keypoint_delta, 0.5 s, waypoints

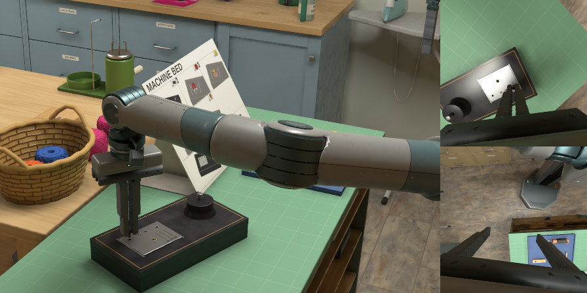R 596 548 1866, 0 100 0, -56 0 -83, 128. L -156 762 1237, 0 100 0, -89 0 -46, 8. Base. Camera 843, 1 42 91, 100 -3 0

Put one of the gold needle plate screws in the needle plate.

R500500500501500501501500501 L500509500508500503494500496 B500500500
